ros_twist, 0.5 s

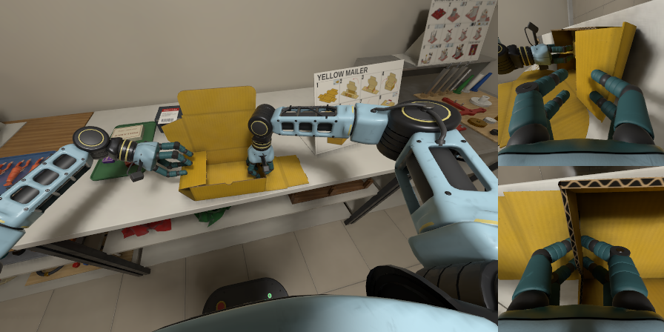R 488 -118 19, 0 0 -100, 4 100 0, 0, tips 18 -7 130, 19 5 129, -19 7 130, -19 -6 131. L 494 122 107, -2 -86 -51, 1 51 -86, 31, tips 19 21 130, 19 -26 131, -19 -26 131, -19 21 130. Base. Head -10 50. Camera 124 -13 503, 63 -12 -77, -18 -98 0

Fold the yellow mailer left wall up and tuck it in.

right_twist: {linear: {x: 0.000, y: 0.000, z: 0.000}, angular: {x: 0.00, y: 0.00, z: 0.00}}
right_gripper: {position: 0.000}
right_thumb: {thumb_x: 0.000, thumb_y: 0.000, thumb_z: 0.000}
right_index: {index_x: 0.000, index_y: 0.000, index_z: 0.000}
right_middle: {middle_x: 0.000, middle_y: 0.000, middle_z: 0.000}
right_ring: {ring_x: 0.000, ring_y: 0.000, ring_z: 0.000}
left_twist: {linear: {x: 0.005, y: -0.015, z: -0.010}, angular: {x: 0.62, y: -0.18, z: 0.16}}
left_gripper: {position: 0.055}
left_thumb: {thumb_x: 0.000, thumb_y: 0.010, thumb_z: -0.001}
left_index: {index_x: 0.000, index_y: 0.000, index_z: 0.000}
left_middle: {middle_x: 0.000, middle_y: 0.000, middle_z: 0.000}
left_ring: {ring_x: 0.000, ring_y: 0.011, ring_z: 0.002}
cmd_vel: {linear: {x: 0.000, y: 0.000}, angular: {z: 0.000}}
head: {pan: 0.00, tilt: 0.00}
